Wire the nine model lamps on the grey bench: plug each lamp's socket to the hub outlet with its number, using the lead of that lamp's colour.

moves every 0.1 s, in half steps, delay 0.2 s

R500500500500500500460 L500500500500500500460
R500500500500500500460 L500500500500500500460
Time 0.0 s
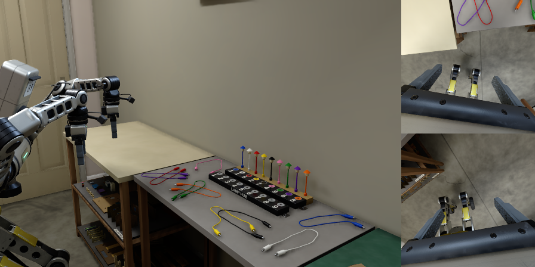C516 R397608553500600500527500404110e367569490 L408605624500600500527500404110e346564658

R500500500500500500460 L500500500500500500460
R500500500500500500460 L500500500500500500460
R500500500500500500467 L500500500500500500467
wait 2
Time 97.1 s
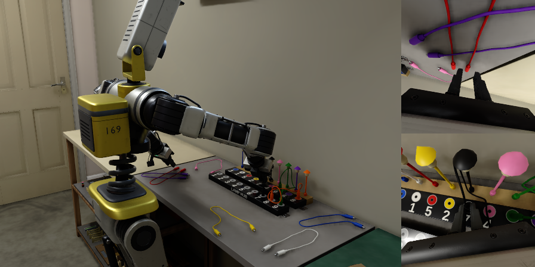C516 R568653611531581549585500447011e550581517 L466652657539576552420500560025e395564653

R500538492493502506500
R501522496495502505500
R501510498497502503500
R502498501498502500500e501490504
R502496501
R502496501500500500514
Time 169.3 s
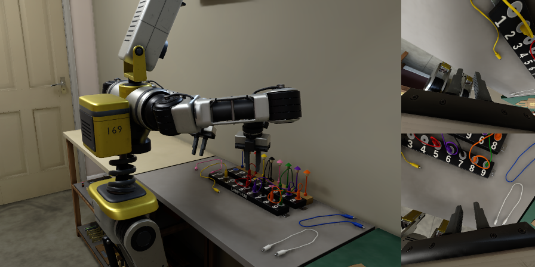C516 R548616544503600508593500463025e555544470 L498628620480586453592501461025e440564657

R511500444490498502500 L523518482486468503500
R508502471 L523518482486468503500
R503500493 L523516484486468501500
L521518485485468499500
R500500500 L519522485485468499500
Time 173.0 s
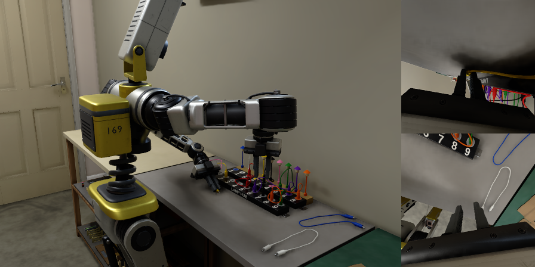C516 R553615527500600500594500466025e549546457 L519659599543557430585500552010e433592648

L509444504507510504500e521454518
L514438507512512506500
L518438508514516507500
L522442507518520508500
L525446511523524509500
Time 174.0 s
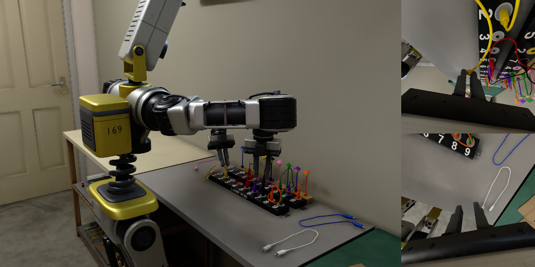C516 R553615527500600500594500466025e549546457 L528633604515579440597500525010e452569652

L526494513527526502500e552470469
L527496512527526500500e550470468
L527498512526526498500
L525498511526524498500
L526496513528524496500
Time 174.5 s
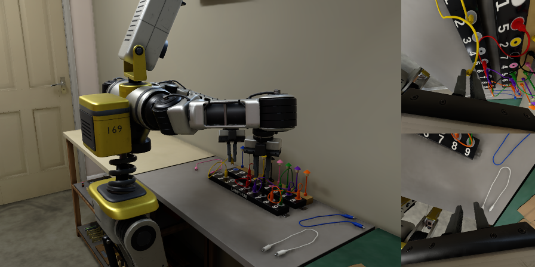C516 R553615527500600500594500466025e549545457 L535630608501592461600500501010e467561644

L527496512528526496500
L527496512525526494500
L527498512525526492500
L526498514527526492500
L527496512526524490500
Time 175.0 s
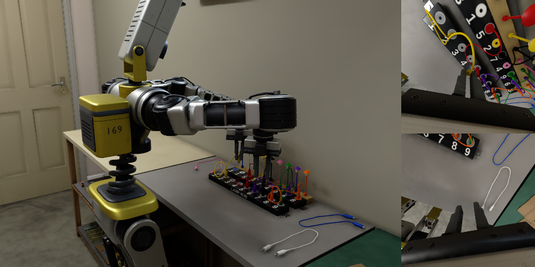C516 R553615527500600500594500466025e549546457 L542629611497599486597500476010e476557636

L527496512524524488500
L527496512523526486500
L527498512523526486500
L527500510522526487500e509486488
L527502510521526485500
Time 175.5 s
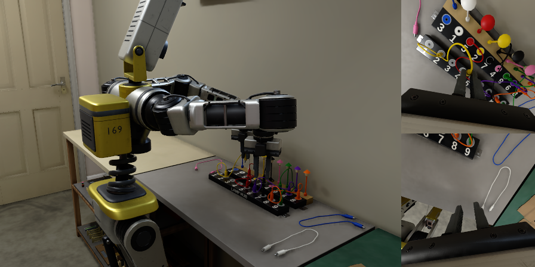C516 R553615527500600500594500466025e549546457 L549629615504600508590500456010e481554631

L525508511521524483500
L523518511520524481500
L523528511518526481500
L523538509516526482500
L516544508514520482500
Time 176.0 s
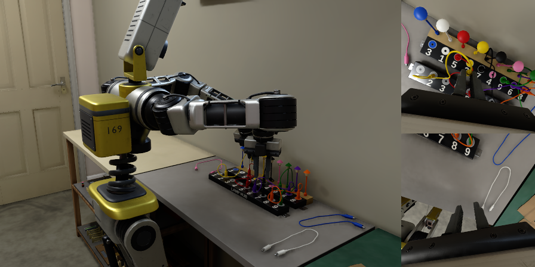C516 R553615527500600500594500466025e549545457 L557630618524593527574500433010e482552629

L512546506511516485500
L507546503508512490500e501522496
L504542501506510492500e504524493
L502534501504508493500
L502526501503506495500
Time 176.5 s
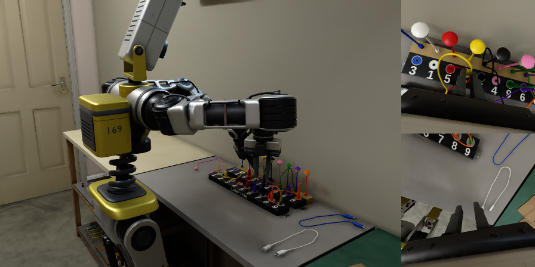C516 R553615527500600500594500466025e549545457 L561642620542585532561500421010e482558629

L500514502
hold
hold
L500486500
L500470502500498500500
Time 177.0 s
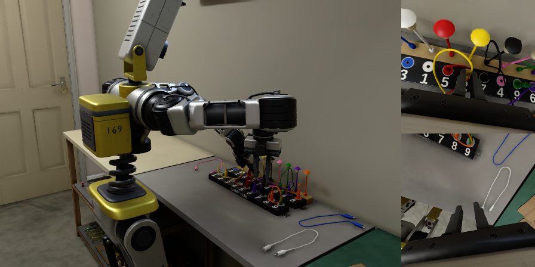C516 R553615527500600500594500466025e549546457 L562648621547582532557500418010e482562628

L500464502
L500466502
L498480511
L498494519
L499500523
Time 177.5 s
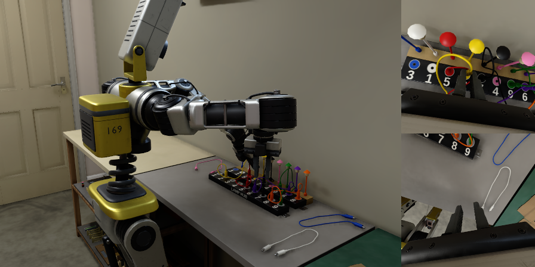C516 R553615527500600500594500466025e549546457 L562641621546582533558500418010e481558630

L499502523
L497512515
L499524504
L500530500
L500530500
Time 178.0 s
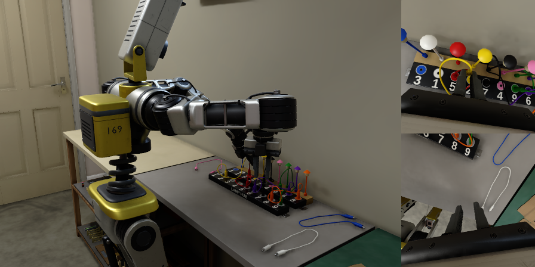C516 R553615527500600500594500466025e549546457 L561641626546582533558500418010e479558633

L500530500
L500528498
L502516489e499522496
L502504481e501516496
L503500477e503508493
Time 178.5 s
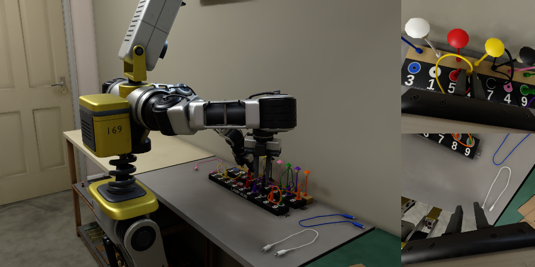C516 R553615527500600500594500466025e549546457 L561649626546582533558500418010e480564631

L503498477
L501500485
L501500496
hold
hold
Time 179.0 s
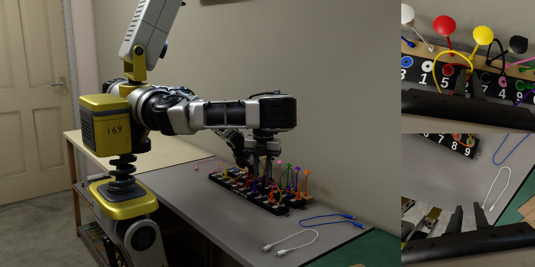C516 R553615527500600500594500466025e549545457 L562650621546582533558500418010e481566629

L500480500
L498462499
L498454499
L498454499
L498456500e496466509
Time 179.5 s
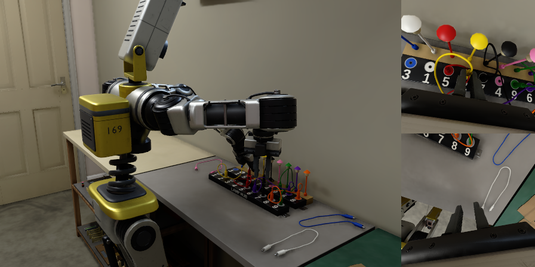C516 R553615527500600500594500466025e549545457 L562646621546582533558500418010e480564631

L498456500
L500456498
L500460498
L500476500
L500492500
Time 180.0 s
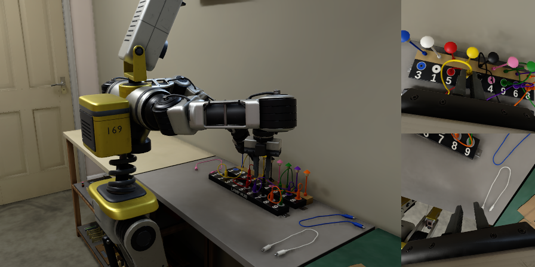C516 R553615527500600500594500466025e549546457 L561633620546582533558500418010e479556633

hold
hold
L505512495
L510526489
L511532487501502498500
L511530487
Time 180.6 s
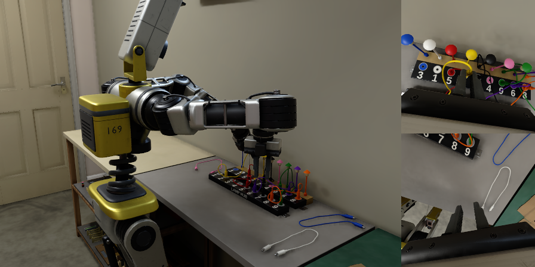C516 R553615527500600500594500466025e549546457 L561631620546582533558500418010e479555633

L509530488
L509530488e512516481
L506536492
L503540497
L500544500
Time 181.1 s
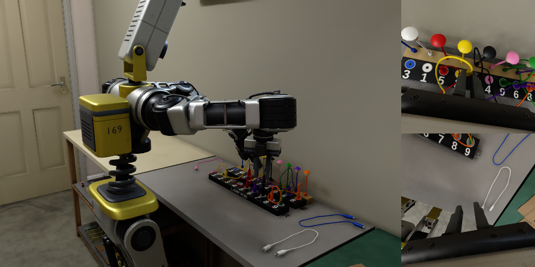C516 R553615527500600500594500466025e549546457 L564640617547582533557500418010e482561629

L499540502
L494524510
L490508517
L487500522
L489498521
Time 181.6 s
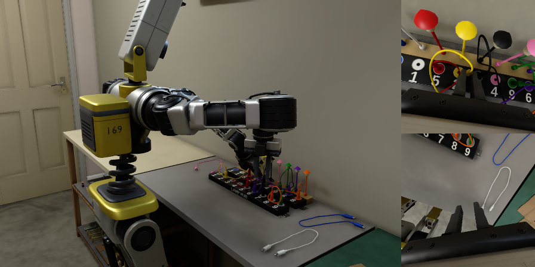C516 R553615527500600500594500466025e549546457 L564650617548582533557500418010e483568626

L493498512
Le499492502
L500500500
hold
hold
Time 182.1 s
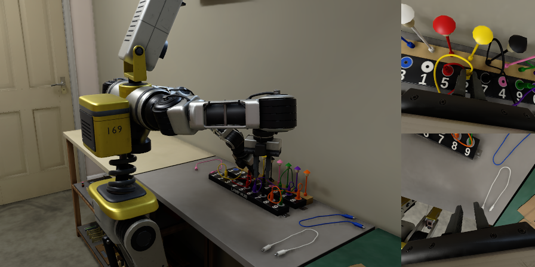C516 R553615527500600500594500466025e549545457 L562650621548582533557500418010e480567630

hold
L500500498
L500504498
L498510499
L498512500499500502500
L498514500
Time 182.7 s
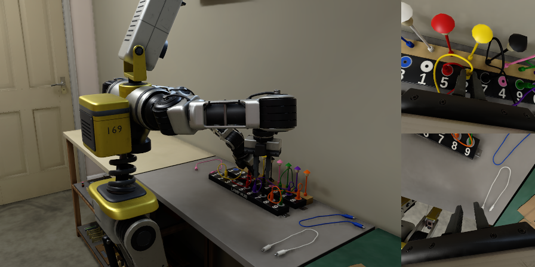C516 R553615527500600500594500466025e549545457 L562650621548582533557500418010e481567629

L498516499
L496520499499500502500
L496522499
L493524497
L493530497497500505500
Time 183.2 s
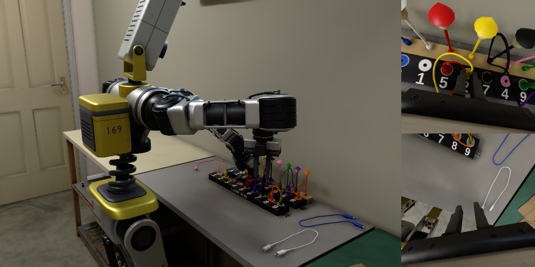C516 R553615527500600500594500466025e549545457 L562653621547582533557500418010e481569629

L491538498
L489544498496500507500
L489550498
hold
hold
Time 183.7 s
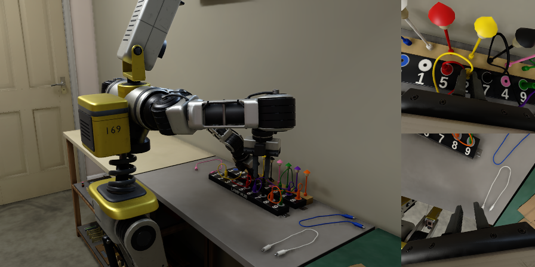C516 R552615527501600500594499466025e549545457 L562653621548581533557500418010e481569628

L491536498496500507500
L496522499497500505500e503502495
L500510498499500502500
L502500500
L502498500
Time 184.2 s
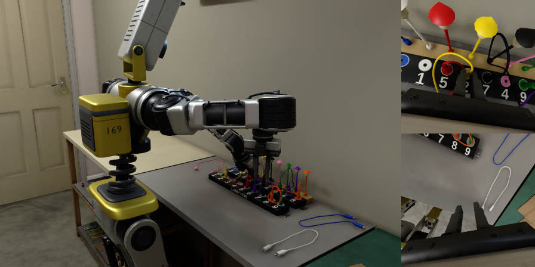C516 R553615527500600500594500466025e549546457 L562653621548581533557500418010e481569629

L502498500500500500515
hold
hold
hold
hold
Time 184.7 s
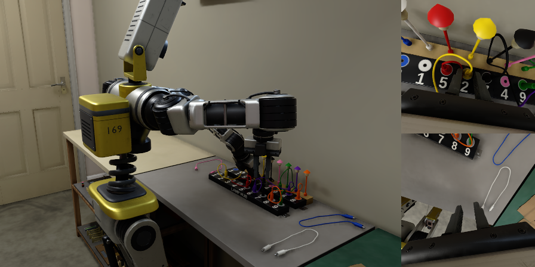C516 R553615527500600500594500466025e549545457 L562652621547582533557500418025e481568628

hold
L495484495499500502500
L488466493497498505500
L480448494494494508500
L470440497491492512500e489448523
L455440511488488517500
L441452530485486522500
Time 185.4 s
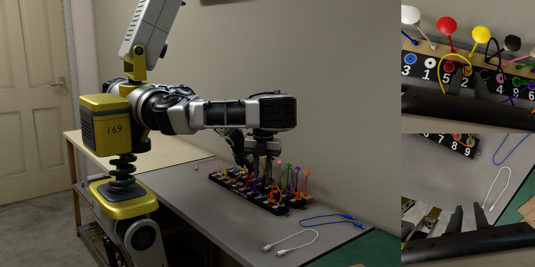C516 R553615527500600500594500466025e549545457 L559646619544584532559500419025e480563631

L432476553481484525500
L426500569479484525500
L423512576479484523500e442500551
L423514576478484522500e445502544
L427514575478484522500e447506537
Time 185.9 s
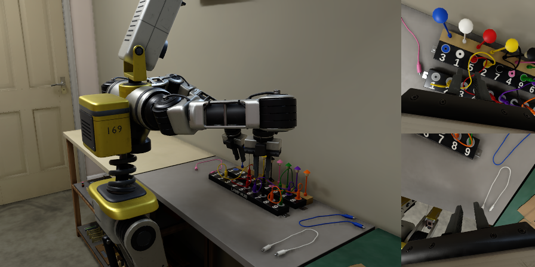C516 R553615527500600500594500466025e549545457 L543636629523595522569500428025e469555643

L427516575476484522500
L434524567476484522500
L443534556478484520500
L460548538481486517500
L476556522482488512500
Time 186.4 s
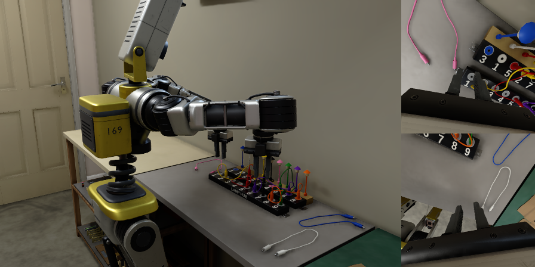C516 R553615527500600500594500466025e549546457 L522640649502600501579499439025e455558652

L492552508486492509500
L499540502491494506500
L500522500
hold
hold
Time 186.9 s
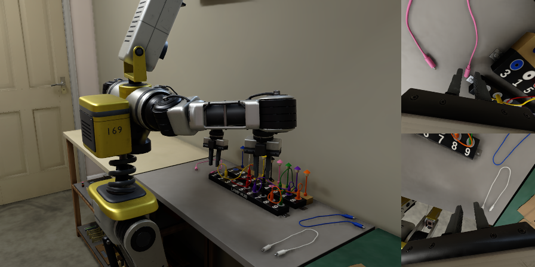C516 R553615527500600500594500466025e549546457 L516653654492599485585499447025e456568650

L495510489
L489520480500502502500e502502500
L490524482
L495520489
L496520493
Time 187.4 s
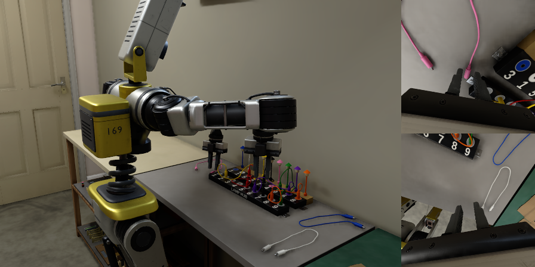C516 R553615527500600500594500466025e549546457 L515656652491598485585500447025e456569649

L497518497
hold
L500504500
L500502500502500500475
hold
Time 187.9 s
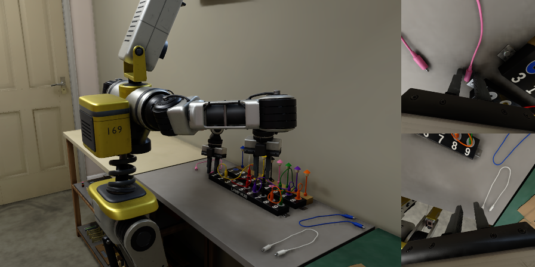C516 R553615527500600500594500466025e549546457 L514661650491598485585500447025e457572649

hold
hold
hold
hold
L500486500500498500500
L500468500
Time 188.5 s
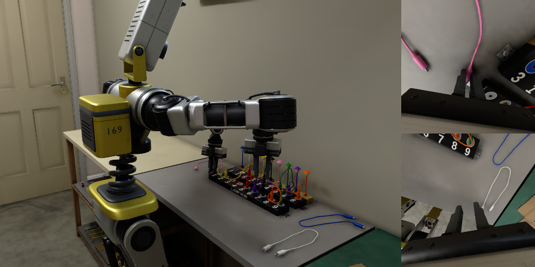C516 R553615527500600500594500466025e549546457 L514661650491599486585500447011e457571649

L501450498500496500500
L498440492500494500500
L492438475500492500500e483458516
L484444459500490502500e479458515
L478458440500488502500e478468513
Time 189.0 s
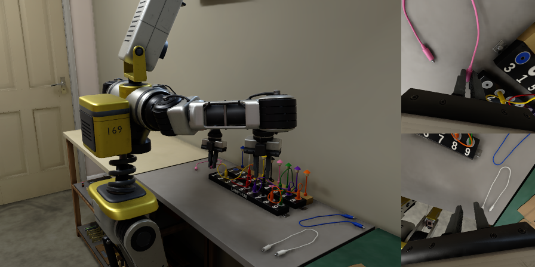C516 R553615527500600500594500466025e549546457 L514651649492599486586500450011e454566652

Re500498500 L473472422500488500500e479476509
L469486413498488500500e483482508
Re500494502 L466496407498488500500
L463500404498488500500
L467498403500490498500
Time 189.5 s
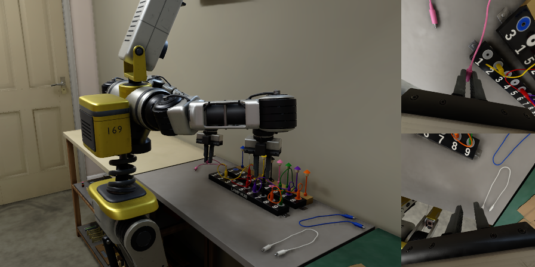C516 R553615527500600500594500466025e549546457 L508641631493599486591500459011e448557655

L465502403500490500500
L467500403498488500500
L467500403498488500500
L465502405500488500500
L467506411500488500500
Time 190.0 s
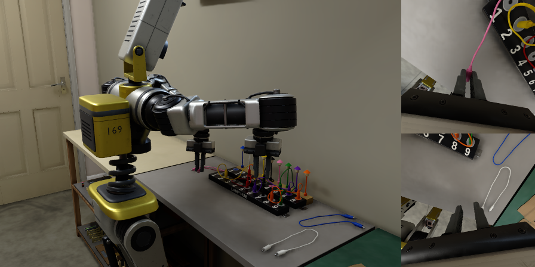C516 R553615527500600500594500466025e549545457 L499641604495599485595500469011e451556653

L471512419498488500500
L476520432498490500500
L481528445500490500500
L487534462500492500500
L490538476500494500500
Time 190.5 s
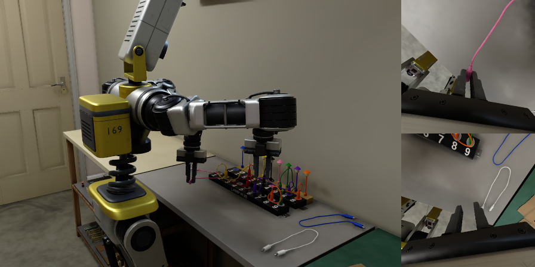C516 R553615527500600500594500466025e549545457 L492644581496599484598500479011e462561648

L494536485500494500500e511522487
L498532492500496500500
L499528496500496500500
L498526500
L498526500500498500500
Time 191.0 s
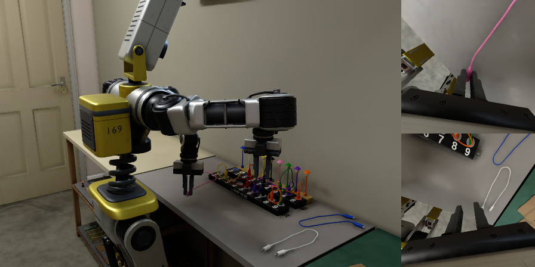C516 R553615527500600500594500466025e549545457 L490653574497599484599500485011e466569643

L500524500
L502520500500498500500
L500516500500498500514
hold
L500502500
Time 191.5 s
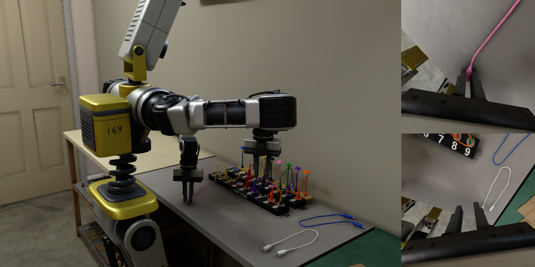C516 R553615527500600500594500466025e549545457 L489659574497599484599500487011e466574642

hold
hold
hold
L501484504494502499500
L502466510486502501500
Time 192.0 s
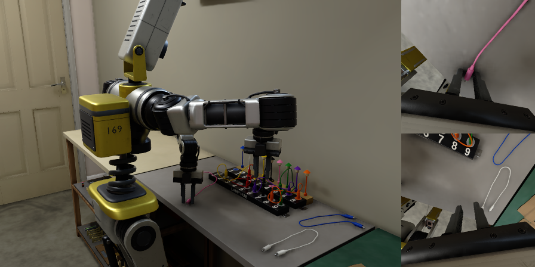C516 R553615527500600500594500466025e549545457 L489661574498599484599500488025e466574642

L504456516477504505500
L506454517469506507500e455468537
L508464519466506506500
L507478519466506506500
L507488519464506506500
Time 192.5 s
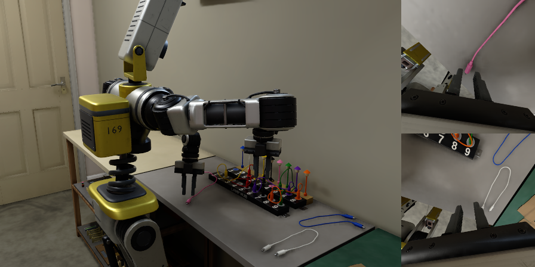C516 R553615527500600500594500466025e549545457 L490652577494595468599501484025e458568649

L507490519465506508500
L504490518467508508500
L504492518467508508500
L504502516465506508500
L505514511467506508500
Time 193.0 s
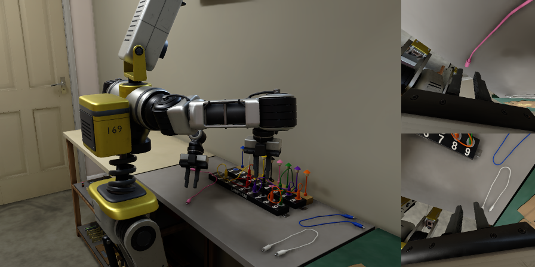C516 R553615527500600500594500466025e549545457 L492648582487579440598500479025e446573653

L503522503473506506500
L500526500481504505500
L500518498488502503500
hold
hold
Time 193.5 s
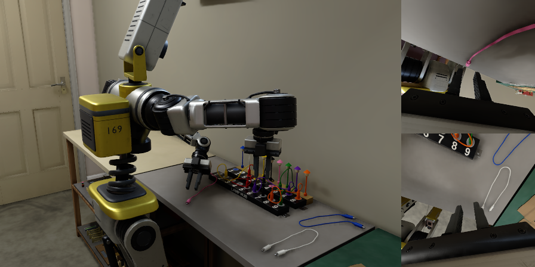C516 R553615527500600500594500466025e549545457 L492652585479558422597499474025e445583650

hold
L494506485502500501500
L488512468
L487514460
L489514463502500500500e509504494
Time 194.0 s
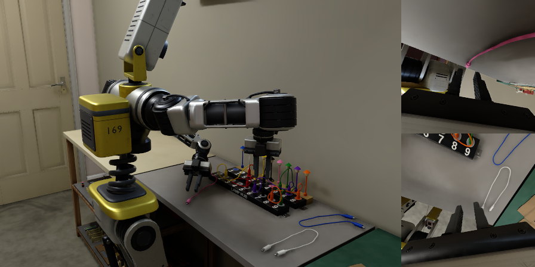C516 R553615527500600500594500466025e549545457 L492653583479557421596500474025e446585649

L492516473
L494516483
L496520491
L499520496
L500512498
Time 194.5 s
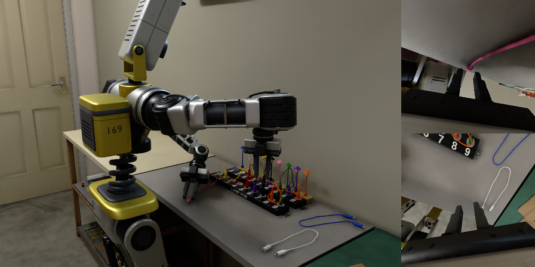C516 R553615527500600500594500466025e549545457 L490657575478558422596500474025e447587647

hold
L500504498500500500475
hold
hold
hold
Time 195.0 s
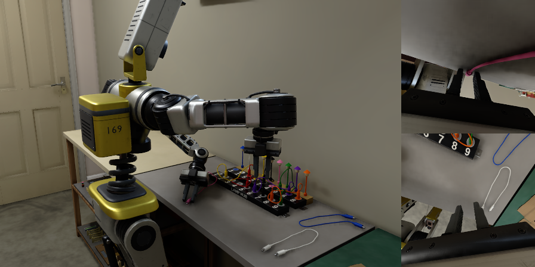C516 R553615527500600500594500466025e549545457 L489659574478558421596500474011e448589646

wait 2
L503488503506502499500
L508472506510504498500
L514454509512506497500
L517446512514508497500
L524444515519510493500
